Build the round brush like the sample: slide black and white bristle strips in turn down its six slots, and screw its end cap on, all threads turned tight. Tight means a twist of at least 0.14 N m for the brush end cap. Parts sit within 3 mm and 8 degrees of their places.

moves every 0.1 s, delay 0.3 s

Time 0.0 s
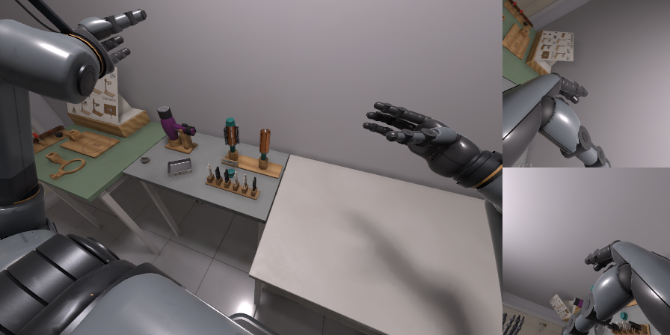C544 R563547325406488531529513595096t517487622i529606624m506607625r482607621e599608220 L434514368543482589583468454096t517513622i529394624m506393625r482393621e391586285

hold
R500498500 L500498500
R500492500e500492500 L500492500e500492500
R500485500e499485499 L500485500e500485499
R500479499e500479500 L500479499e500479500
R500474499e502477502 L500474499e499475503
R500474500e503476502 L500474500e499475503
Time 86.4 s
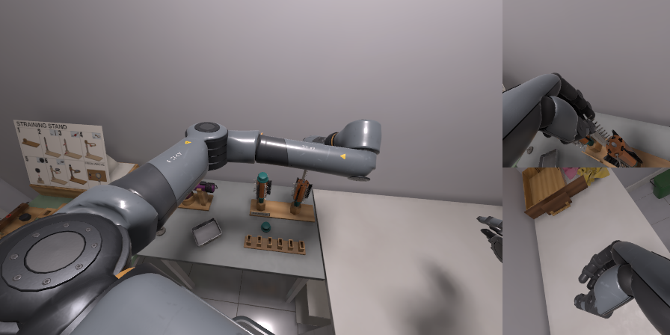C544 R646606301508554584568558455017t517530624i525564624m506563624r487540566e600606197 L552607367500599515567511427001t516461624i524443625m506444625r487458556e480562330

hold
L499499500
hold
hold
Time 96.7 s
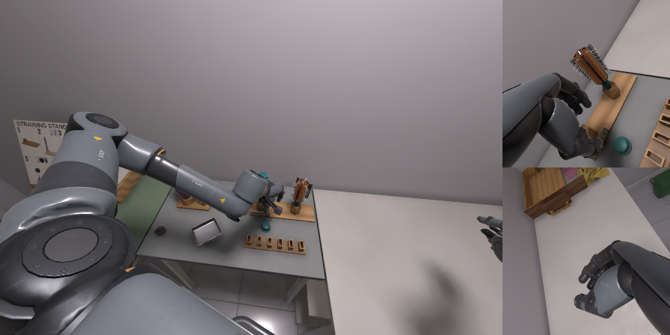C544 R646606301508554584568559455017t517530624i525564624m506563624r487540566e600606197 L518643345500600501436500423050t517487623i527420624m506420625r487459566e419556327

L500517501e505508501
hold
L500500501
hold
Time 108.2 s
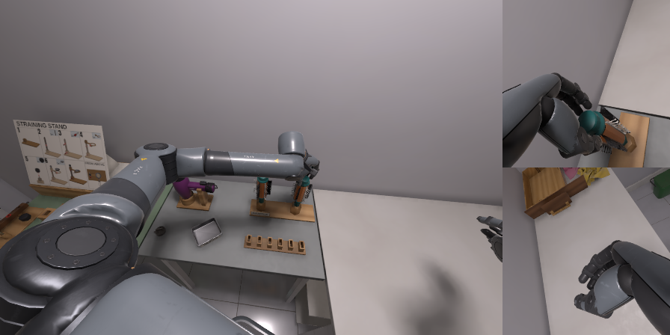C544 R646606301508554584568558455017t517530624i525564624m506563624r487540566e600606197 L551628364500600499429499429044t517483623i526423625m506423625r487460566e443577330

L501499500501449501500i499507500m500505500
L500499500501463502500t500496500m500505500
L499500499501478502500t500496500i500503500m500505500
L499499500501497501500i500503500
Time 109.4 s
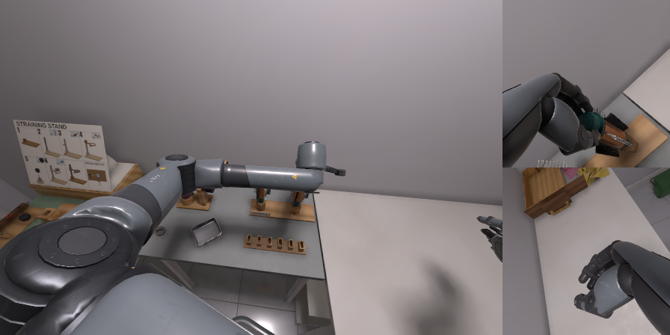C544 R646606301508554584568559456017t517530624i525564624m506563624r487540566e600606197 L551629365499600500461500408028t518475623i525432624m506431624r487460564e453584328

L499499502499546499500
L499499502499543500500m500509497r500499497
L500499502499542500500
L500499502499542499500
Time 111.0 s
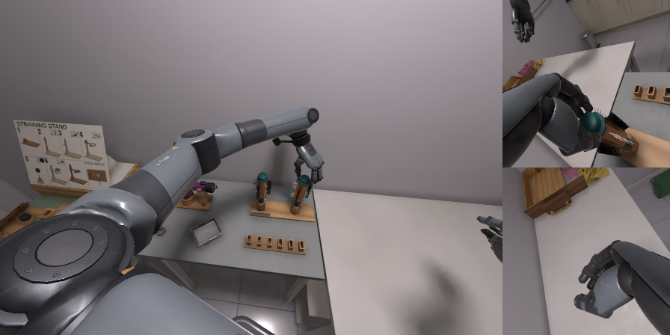C544 R646606301508554584568559455017t517530624i525564624m506563624r487540566e600606197 L551629365500600501433500574035t518479623i526429625m506427625r487459557e468569332

L500500500500496500500r500500504
L500500500500489500500
L499500500500477500500e470501504
L498500500500462500500
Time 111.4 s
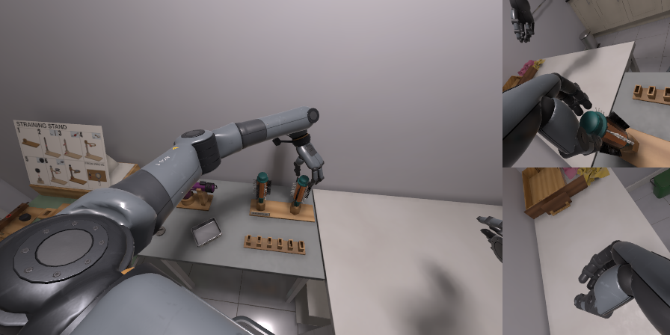C544 R646606301508554584568559455017t517530624i525564624m506563624r487540566e600606197 L551629365500600501432500574044t517483623i526423625m506423625r487460564e468569332

L498500499500454500500
L499499498500455499500
L500500498500457499500
L501501497500457499500e477515493
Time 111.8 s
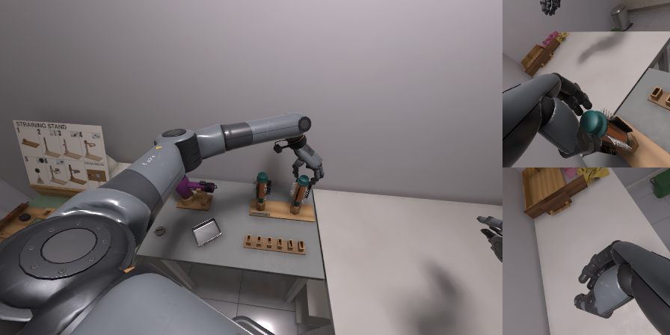C544 R646606301508554584568559456017t517530624i525564624m506563624r487540566e600606197 L551629365499600501405499531044t517483623i526423625m506423625r487460566e452569333

L502500497500456499500e487541485
L501500499500453500500e500554480
L500500501501447500500
L500500501501443500500
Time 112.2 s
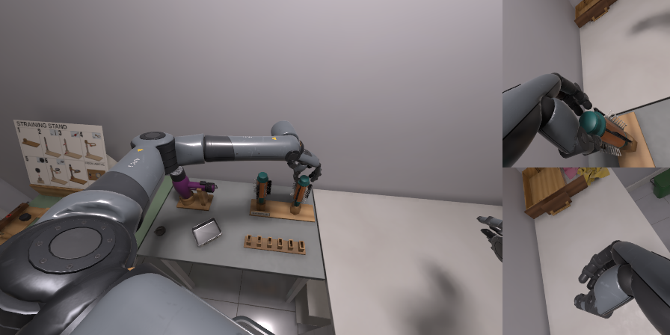C544 R646606301508554584568559456017t517530624i525564624m506563624r487540566e600606197 L551629365499600500403499476044t517483623i526423625m506423625r487460567e443570332

L502499500501441500500
L502500500501441501500t500497500i500503500m500503500
L501500500501444501500t500495500i500505500m500505500
L501500500501450501500m500505500
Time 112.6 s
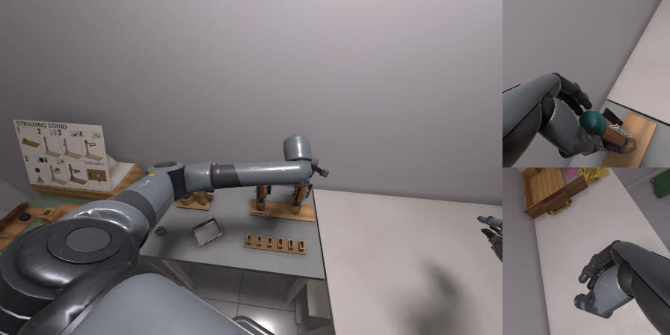C544 R646605301508554584568559455017t517530624i525564624m506563624r487540566e600606197 L551628365500600499448499415044t517483623i526423625m506423625r487460567e447588325

L500499500501463502500t500496500i500505500m500505500
L500499500501479502500t500496500i500505500m500505500
L499500500500497501500t500496500m500505500
L499500499500514500500t500499500i500499500m500501500e486498505
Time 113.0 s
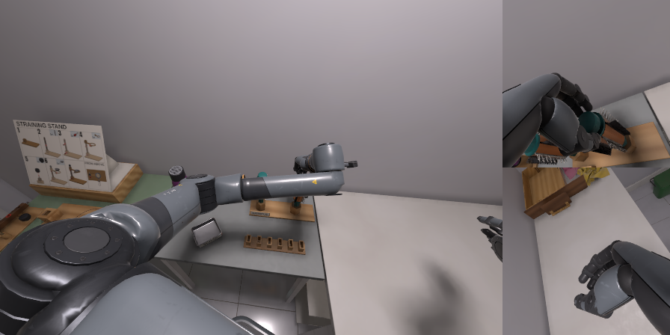C544 R646606301508554584568559455017t517530624i525564624m506563624r487540566e600606197 L551628364501600500522500402035t517479624i526428625m506428625r487460567e465594321

L498500500500531500500t501493498i500502499m500503498r500500499
L498500500500545500500t501486496i500506498m500506497r500500497
L499500500500554500500t501482496i499509498m500509497e451490511
L499500499500558500500t500484496r500500497
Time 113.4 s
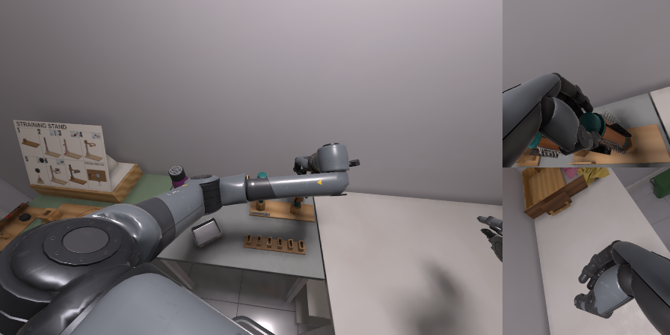C544 R646606301508554584568559456017t517530624i525564624m506563624r487540566e600606197 L551628364500600500518500402031t517478624i526430625m506430625r487460566e468594320

L498500500500560500500t500484496i499509498m500509497r500500497
L499500500499559499500r500500497
L499499501499554499500r500500497
L499499502500550499500
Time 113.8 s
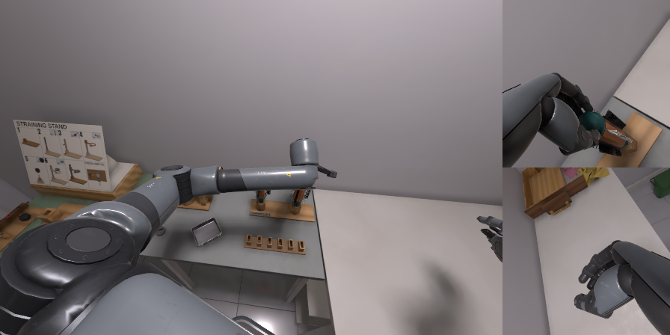C544 R646606301508554584568559456017t517530624i525564624m506563624r487540566e600606197 L551629364499600500442500418028t517475623i526431624m506431624r487460563e450590324

L500500502500548499500r500499497
L500499502499547499500
L500499502499548500500
L501499502499549500500r500499499
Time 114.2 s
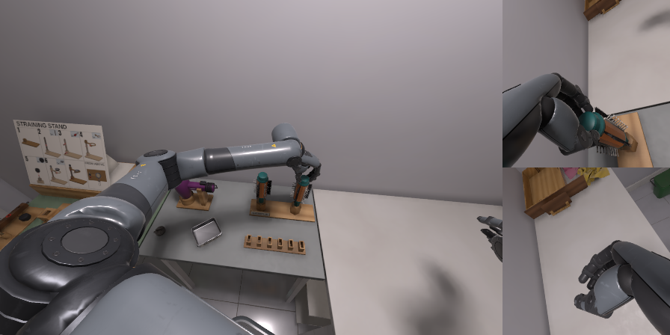C544 R646606301508554584568559456017t517530624i525564624m506563624r487540566e600606197 L551629365499600501401499483028t517475623i525431624m506431624r487460560e443581328

L502499501499547499500t500489498i500506499m500506498
L502499500499537499500t500497500i500502500m500502500
L501498499500522500500t500501500i500499500m500499500r500501501
L501499499500503500500t500501500i500498500m500498500
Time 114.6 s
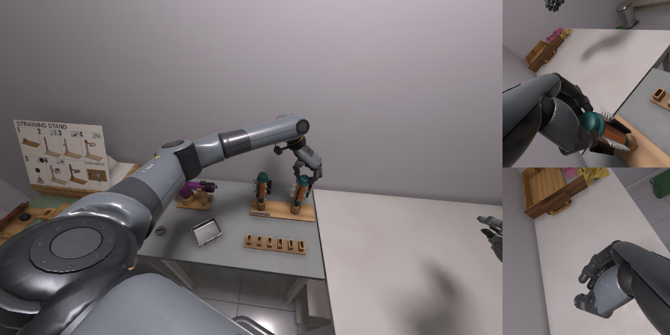C544 R646606301508554584568558455017t517530624i525564624m506563624r487540566e600606197 L551629365500600501414499551028t517476623i525431624m506431624r487459558e455576331

L500499500500486500500t500501500i500498500m500498500
L499500501500469501500t500501500i500497500m500497500e463505501
L499501500500456501500t500505500i501495500m500495500r500500502
L499501498500450500500m500495500r500500505e453510496
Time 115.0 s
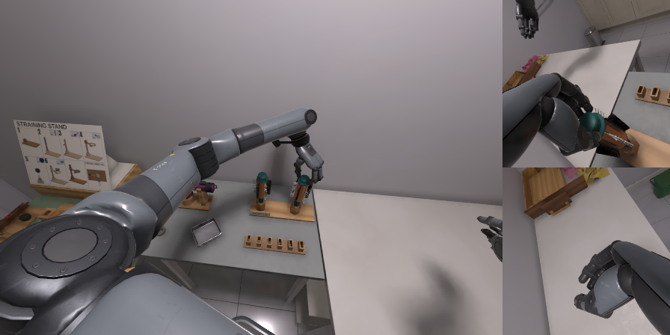C544 R646606301508554584568559455017t517530624i525564624m506563624r487540566e599606197 L551629365500600500426500568032t517478623i526430624m506429624r487459558e466574331

L500500497500449499500i500496500r500501506e464527487
L500500497500448499500r500500505e477534483
L501500499500448499500r500500504
L502500499501447500500
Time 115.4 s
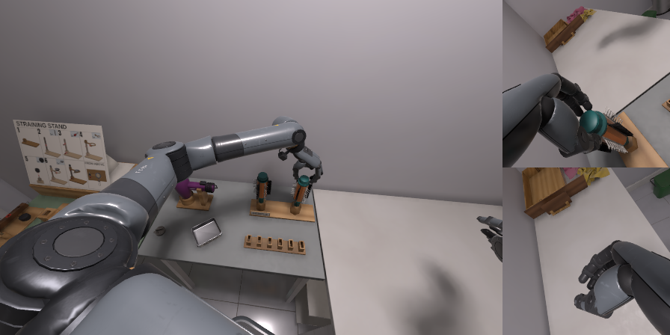C544 R646606301508554584568559456017t517530624i525564624m506563624r487540566e600606197 L551629365499600501401499510041t517482623i526425624m506424625r487460561e450576331

L501500499501443500500
L501500500501441500500
L502500500501440500500
L502500500501442501500t500495500i500505500m500505500
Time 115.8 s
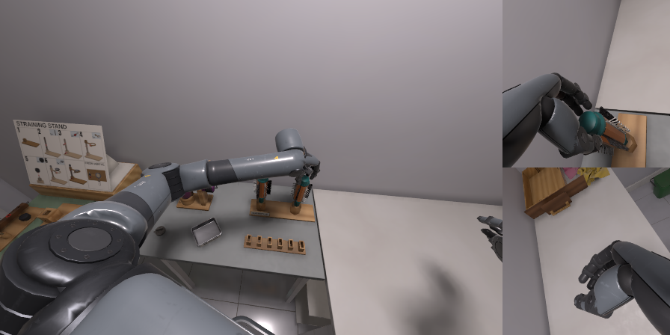C544 R646606301508554584568559455017t517530624i525564624m506563624r487540566e600606197 L551628364500600499429499429043t517483623i526423624m506423625r487460566e446591324

L501500500501445501500i499510500
L501500500501455502500i500504500m500505500
L500501499500469502500t500496500i500504500m500505500
L499500499500482501500t500496500i500503500m500505500
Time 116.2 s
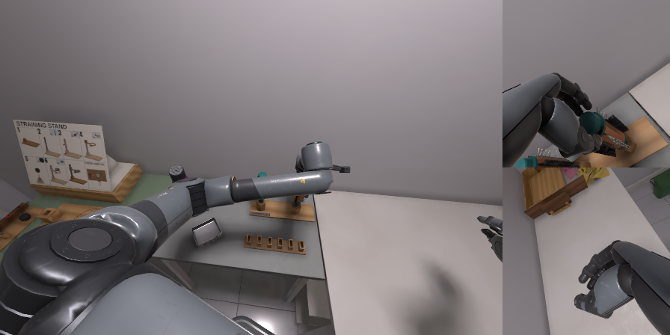C544 R646606301508554584568559455017t517530624i525564624m506563624r487540566e600606197 L551628365501600500506500400036t517480624i526428624m506427625r487460566e464597318

Lm500501500
Lt500497499i500501500m500502499
Lt501490498i500503499m500505498r500500498
L500500500t501488498i500504499m500507498r500500497
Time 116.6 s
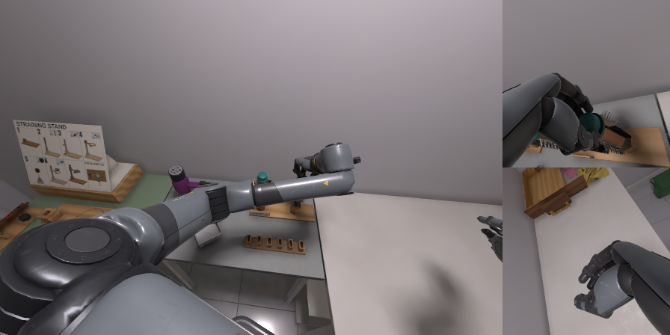C544 R646606301508554584568559455017t517530624i525564624m506563624r487540566e600606197 L551628364501600500536500407030t517478624i525432625m506430625r487460566e474597316

L500500500500504501500t501489498
L500499500500511500500t501488498i500506499m500508498r500500497e488498505
L499499500500523500500r500500497
L498500500500537500500
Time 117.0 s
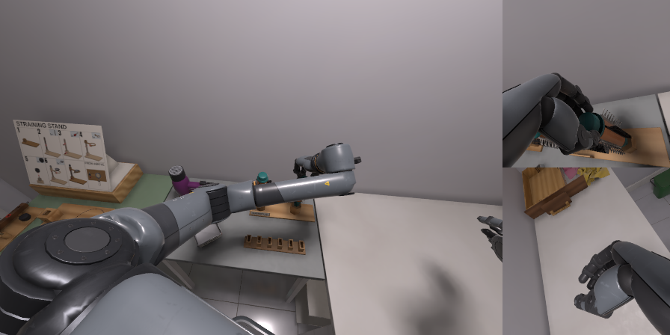C544 R646606301508554584568559455017t517530624i525564624m506563624r487540566e600606197 L551629364500600500535500406028t517476623i525432624m506430625r487460564e474597315

L498500499500549499500r500500497e452496511
L498500499499556499500
L498500500499559500500
L499500500500560500500t499488497r500499498
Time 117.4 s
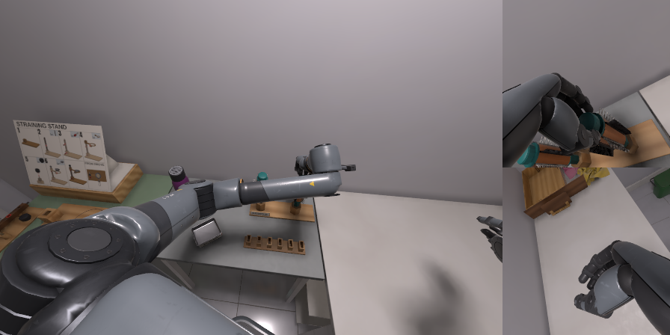C544 R646606301508554584568559456017t517530624i525564624m506563624r487540566e599606197 L551629365499600501494500400028t518476624i525432625m506431625r487460561e464597318

L499500500500558499500
L499500501499555499500t499490498i500505499m500506498r500499498
L499499502499552499500r500499499
L500499502499551499500r500499499
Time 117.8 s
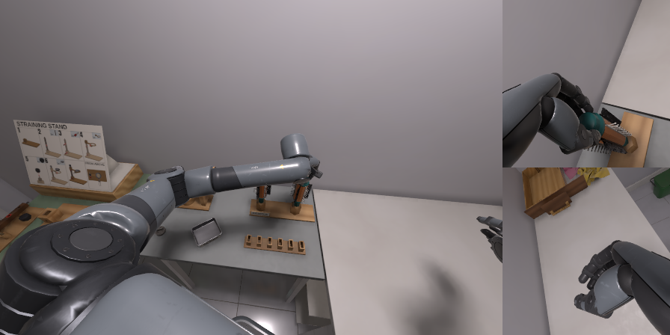C544 R646606301508554584568559456017t517530624i525564624m506563624r487540566e600606197 L551629364498600501420499439028t518476624i525432625m506431625r487459559e447592323

L500499502499550499500r500499499
L501499502499550499500t500490498i500504499
L501499501499550500500t500492498m500505498
L502499500499540500500t500496499i500502499m500502499
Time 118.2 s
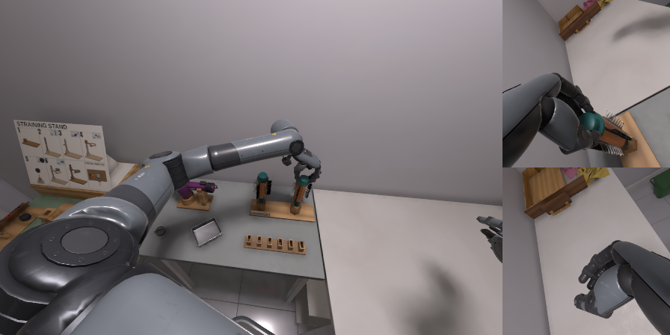C544 R646606301508554584568559455017t517530624i525564624m506563624r487540566e600606197 L551629365499600501401499512028t517476624i525432625m506431625r487458557e447582329

L502499500499527500500t499500500i500499500m500499500
L501499500500509500500t500501500
L501499500500492500500t499501500i500498500m500498500
L499500500500473500500t499502500i500498500m500497500
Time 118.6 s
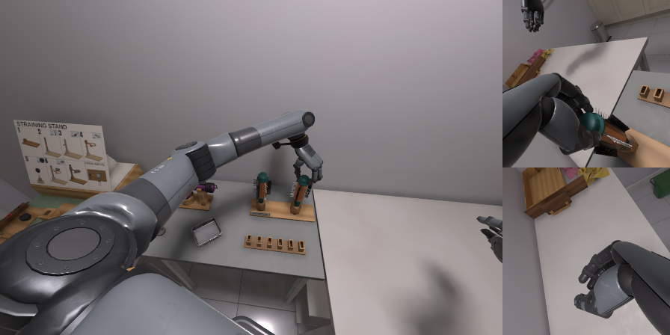C544 R646606301508554584568559455017t517530624i525564624m506563624r487540566e600606197 L551629365500600500429500570030t518477624i525432624m506431625r486457556e467575330

L499500500500458500500t499504500i500495500m500495500r500501501
L498500499500451500500t500506500i501493500m500494500r500501505
L499500497500449500500t500504500r500502506e460516492
L501500497500448499500i500497500r500502506e472521488
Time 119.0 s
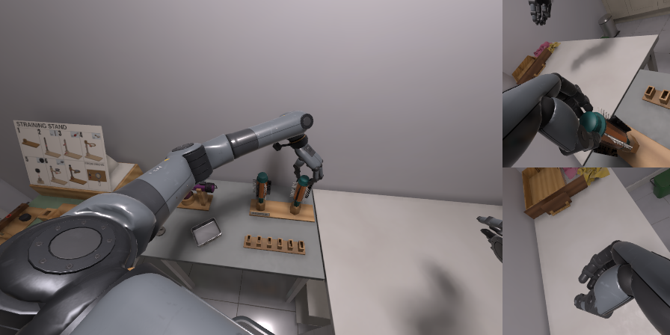C544 R646606301508554584568559456017t517530624i525564624m506563624r487540566e600606197 L551629365499600501409499543036t517480624i526428625m506427625r486458557e456579330

L502500498500448499500r500501505
L501500499501447500500r500500504
L501501499501445500500
L502500500501442500500
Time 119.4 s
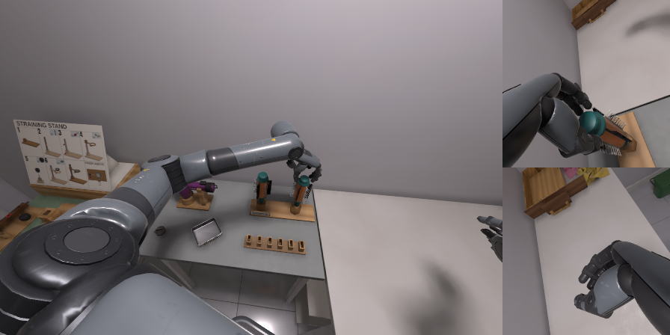C544 R646606301508554584568559456017t517530624i525564624m506563624r487540566e600606197 L551629365499600500402499478044t517484624i526423625m506423625r487460563e445584327

L502500500501440500500r500500501
L501500500501441500500t500495500i500504500m500504500
L501500500501444501500t500494500i499509500m500510500
L501500500501451501500i500505500m500505500
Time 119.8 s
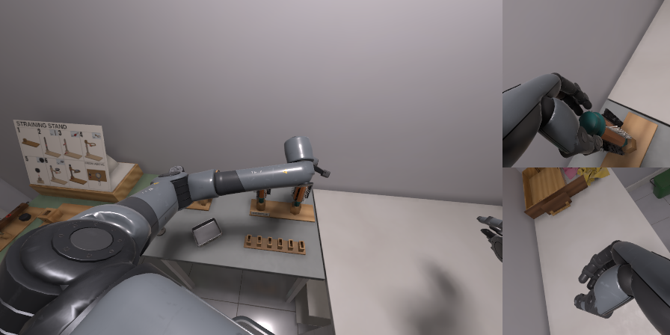C544 R646606301508554584568558455017t517530624i525564624m506563624r487540566e600606197 L551629365500600499460500408045t517484624i526423625m506423625r487460566e453596321

L501499499501465501500t500495500i500505500m500505500
L500500499500481501500t500496500i500503500m500503500
L499500500500498501500t500495500m500501500
L498500500500515501500t500495499m500503499e485499506
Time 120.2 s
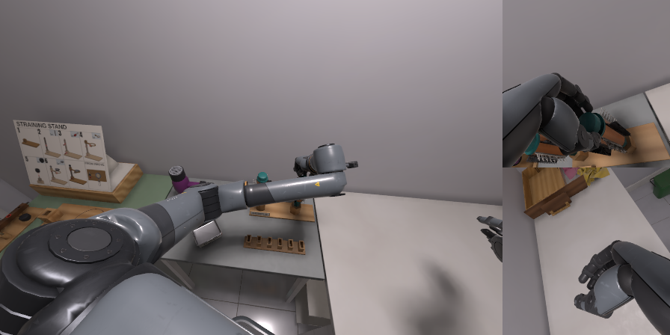C544 R646606301508554584568559455017t517530624i525564624m506563624r487540566e599606197 L551629364501600500523500403033t517479624i526430625m506429625r487460567e468598317

L498500500500533501500t501488497i500504499m500506498r500500497
L499500500500546500500t501485496i499507498m500508497
L499500499500555500500t501487497r500500497e450493511
L498500499500559500500t501486497i499508498m500509497r500500497
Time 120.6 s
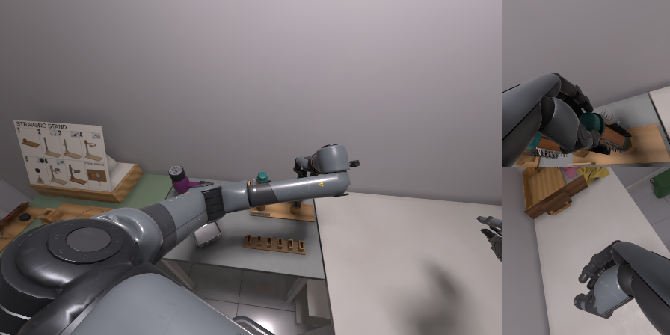C544 R646606301508554584568559456017t517530624i525564624m506563624r487540566e600606197 L551629365500600500517500401030t517477624i526431625m506430625r487460567e470598316

L498500500499559500500r500500497
L499500500499558499500t500486497r500500497
L499499501499556499500r500500497
L499499502499553499500
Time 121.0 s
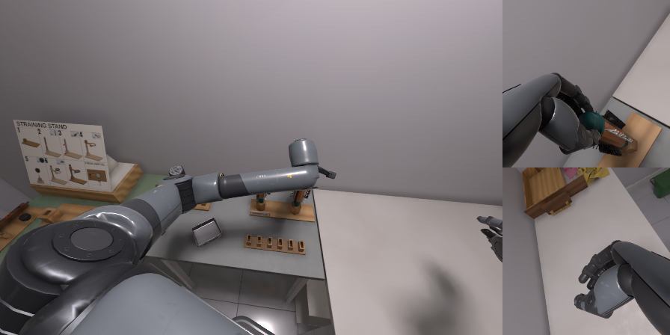C544 R646606301508554584568559456017t517530624i525564624m506563624r487540566e600606197 L551629364499600501432499427028t518475624i525432624m506431625r487460562e448593322

L500499502499552499500t500487497m500508498r500499497
L501499502499552499500i499507499
L501499502499552499500t500488497
L501499502499551499500t500489497i500506499m500507498r500499499
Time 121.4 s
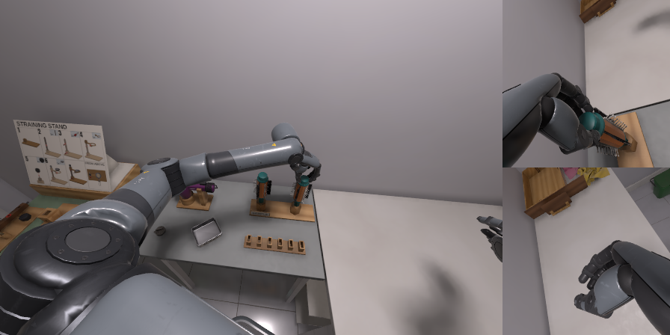C544 R646606301508554584568559456017t517530624i525564624m506563624r487540566e600606197 L551629365499600501400499497028t517476624i525432624m506431625r487459559e446583328

L502499501500542499500t500494499i500503499m500503499
L502499500500530500500t500499500i500500499m500499500r500500501
L501499500500517500500t500501500i500499500r500501501
Lt499501500i500498500m500498500
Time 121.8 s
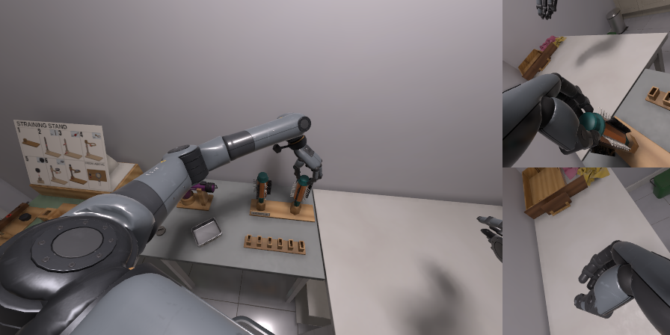C544 R646606301508554584568559455017t517530624i525564624m506563624r487540566e600606197 L551629365500600500419500558028t517476624i525432625m506431625r487458557e459579330

Lt499502500i500498500m500498500
Lt499503500i500497500m500496500
Lt499506500i501493500m500494500r500501503
Li501494500r500501506
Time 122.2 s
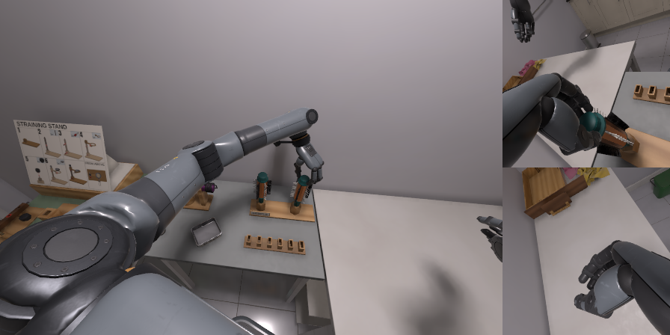C544 R646606301508554584568559455017t517530624i525564624m506563624r487540566e600606197 L551629365501600501432500574032t518478624i526430625m506429625r487459558e469575330

Lt500503500
Li500499500r500500505
L499500500500496500500r500500503
L499500499500489500500
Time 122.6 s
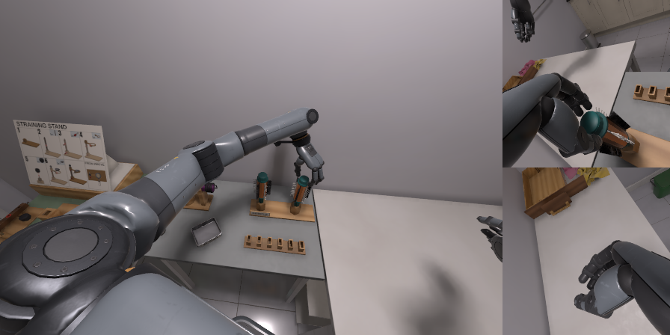C544 R646606301508554584568559455017t517530624i525564624m506563624r487540566e600606197 L551629365500600501432500574044t517484624i526423625m506423625r487460562e469575330

L499500500500475501500r500500501
L499500500500461501500r500500501
L498500499500452500500e452511497
L499500498500449499500e458518491
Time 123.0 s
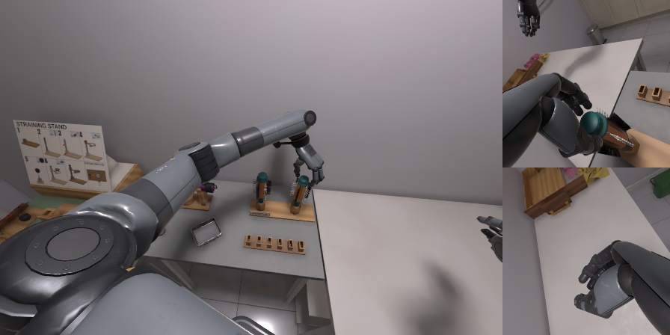C544 R646606301508554584568559455017t517530624i525564624m506563624r487540566e599606197 L551629365500600501424499565044t517484624i526423625m506423625r487460566e466576330

L500500498500449499500e471524486
L501500498500448499500
L502500499501448499500
L501501499501445500500
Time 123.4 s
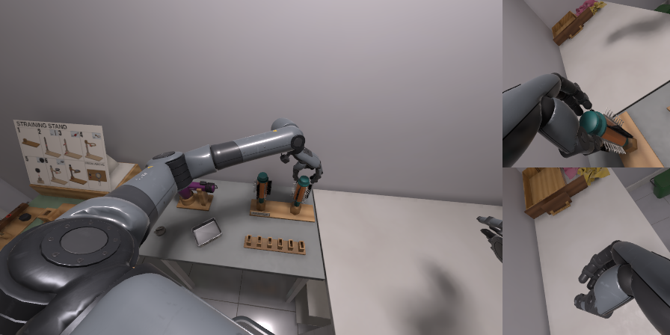C544 R646606301508554584568559456017t517530624i525564624m506563624r487540566e600606197 L551629365499600500400499501044t517484624i526423625m506423625r487460567e449582328

L501500500501442500500
L501500500501441500500
L501500500501441501500t500497500i500503500m500504500
L502500500501443501500t500494500i499508500m500506500
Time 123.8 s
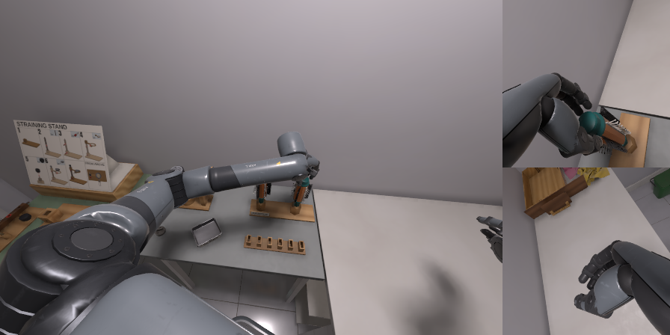C544 R646606301508554584568559455017t517530624i525564624m506563624r487540566e600606197 L551629364500600499429499429044t517484624i526423625m506423625r487460567e446592323

L502500500501449501500i500505500
L501500499500462501500t500495500i500505500m500506500e538498493
L500500499500477501500t500496500i500504500m500505500
L498500500500495501500t500495500m500501500
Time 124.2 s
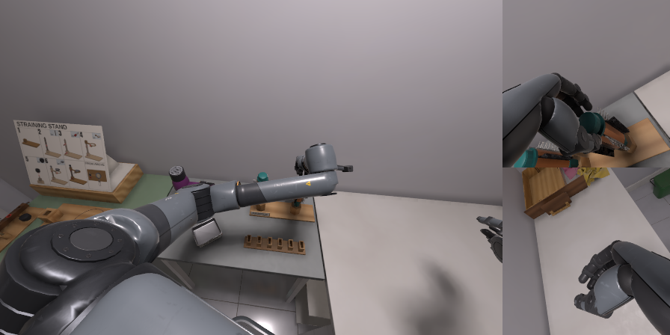C544 R646606301508554584568559455017t517530624i525564624m506563624r487540566e600606197 L551629365501600500506500400036t517480624i526428625m506427625r487460567e463599317

L498500500500512501500t500497499i500501500m500503499
L498500499500530501500t501490497i500503499m500506497r500499498
L499500499500545500500t501487497i500505499m500508497r500500497e457498511
L499500500500554500500t500490498m500507498
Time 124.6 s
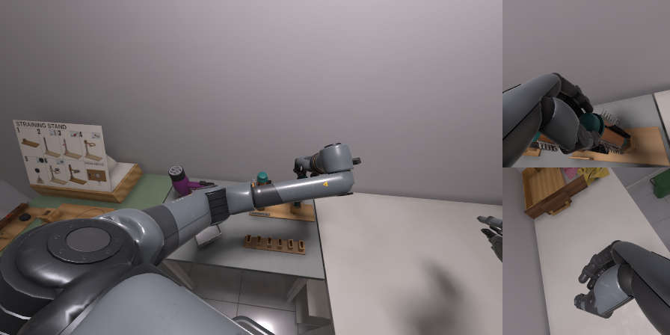C544 R646606301508554584568559455017t517530624i525564624m506563624r487540566e600606197 L551629364500600500525500403030t517477624i525431625m506430625r487460567e471599315

L498499500500558500500t500487497i500506498m500508497r500500497
L498499500500559499500t500486496i500507498m500509497r500500497
L499500500500559499500t500485496r500500497
L499499501500557499500r500500497
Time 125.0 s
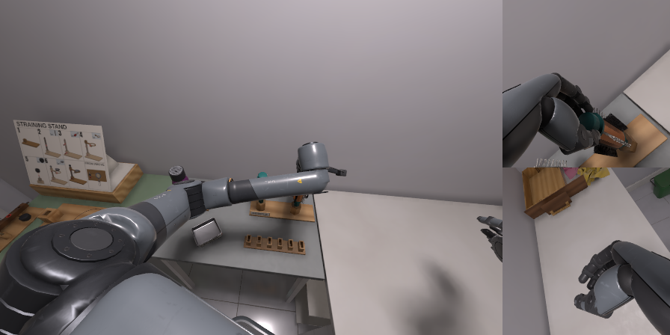C544 R646606301508554584568559456017t517530624i525564624m506563624r487540566e600606197 L551629364499600500463500407028t518475623i525432625m506430625r487460564e458598319

L499499502499554499500m500509497
L500499502499552499500t499485496r500499497
L500499502499551499500
L501499502499552499500
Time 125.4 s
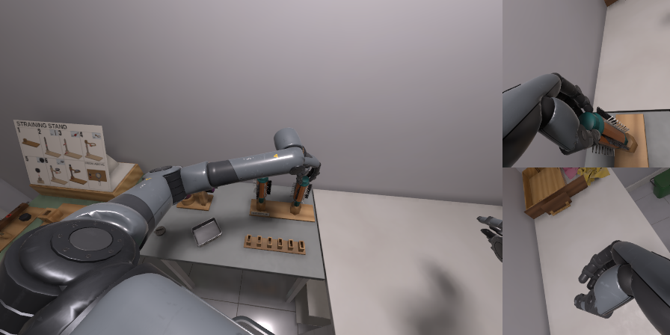C544 R646606301508554584568559456017t517530624i525564624m506563624r487540566e600606197 L551629364499600501406499466027t518475623i525432624m506431625r487460560e445590324

L501498502500552500500r500499499
L502498501500545500500t500491498i500504499m500505498
L502498500499532499500t500499500i500501500m500501500r500500501
L502498500499516499500t500501500i500499500m500499500r500501501
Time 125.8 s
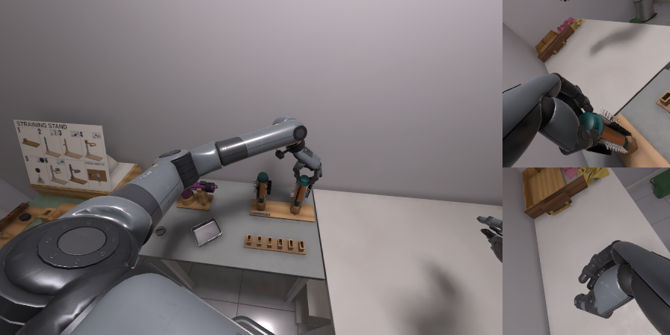C544 R646606301508554584568558455017t517530624i525564624m506563624r487540566e600606197 L551629365500600501412499548027t518475623i525432624m506431625r487459557e458580330

L501498500500499500500t499501500i500498500m500498500
L501499500500481501500t499501500i500498500m500497500
L500500500500464501500t499502500i500497500m500497500
L499500499500453500500t499505500i501494500m500494500r500500503
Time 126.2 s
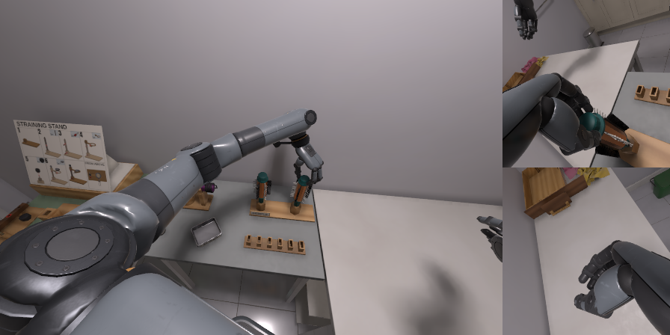C544 R646606301508554584568559455017t517530624i525564624m506563624r487540566e600606197 L551629365500600500429500571031t519477623i526431624m506430625r487459558e467576330

L499500498500449500500t499506500r500501505e457519491
L499500498500449499500t499504500r500501506e469523487
L500500498501449499500i500498500r500500505
L501500499501448500500
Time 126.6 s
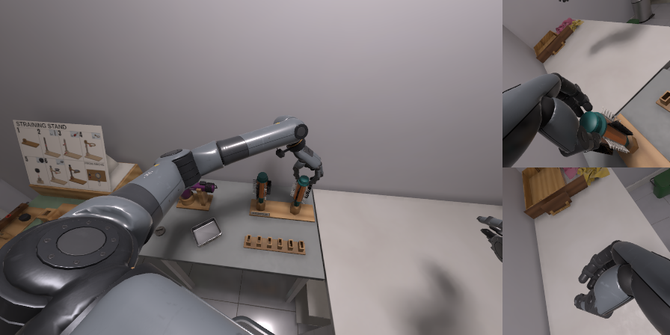C544 R646606301508554584568559456017t517530624i525564624m506563624r487540566e600606197 L551629365499600500403499523039t517481623i526426624m506425625r487459560e454581329

L502501499500445500500r500500502
L502501500501442500500
L501501500501441500500r500500501
L501500500501441501500t500498500i500501500m500502500
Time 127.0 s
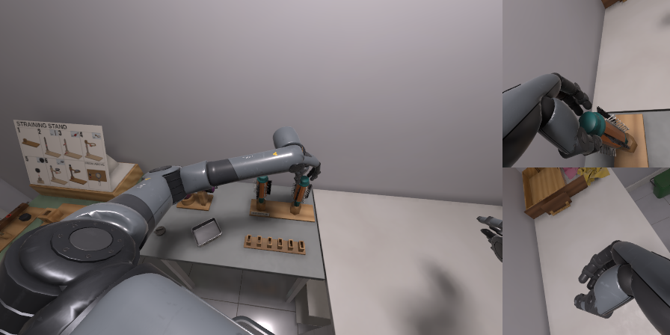C544 R646606301508554584568559456017t517530624i525564624m506563624r487540566e600606197 L551629365499600500414499449044t517484623i526423624m506423625r487460565e445590324

L501500500501443501500t500495500i499507500m500505500
L501500500501447501500i499510500m500505500
L501500500501459501500t500495500i500504500m500505500
L500500499500473502500t500496500i500504500m500505500
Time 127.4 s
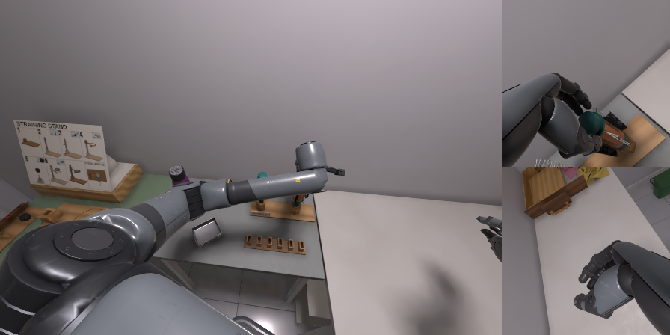C544 R646606301508554584568558455017t517530624i525564624m506563624r487540566e600606197 L551629364501600499482500402043t517483623i526424624m506424625r487460567e457599318

L499500499500486502500t500496500m500505500
L499500500500495501500t500496500m500501500
Lt500498500i500501500m500502499
Lt501491498i500503499m500505498r500500498
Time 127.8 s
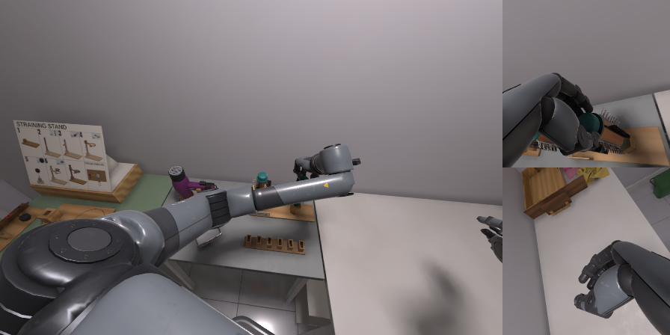C544 R646606301508554584568559455017t517530624i525564624m506563624r487540566e599606197 L551629364500600500534500406031t517478624i526431624m506429625r487460567e473600313

Lt502485496i500506498m500509497r500500497
L500500499500506500500t502483496i499507498m500509497
L499499499500514500500t502483496i499508498m500511497r500500497e484500506
L499499500500528500500r500500497
L499499500500542500500t500484496m500510497
